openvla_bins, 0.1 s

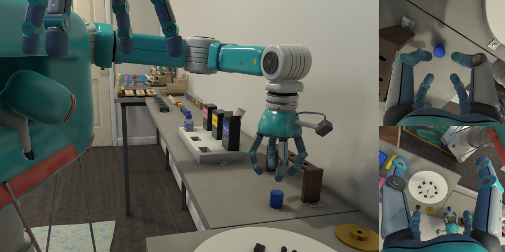R -85 -79 288, -1 97 25, 15 -25 96, 126, tips 0 -73 123, 72 0 123, 0 72 123, -72 0 123. L 175 88 613, -1 97 26, -5 26 -96, 45, tips 0 29 124, 30 0 123, 0 -30 123, -30 0 124. Base. Camera 321, 1 -97 -25

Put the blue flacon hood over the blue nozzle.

128 128 128 128 128 128 255 128 128 128 128 128 128 128 128 128 128 128 128 128 130 129 128 128 128 92 128 128 128 128 128 128 128 128 128 128 128 128 128 128 128
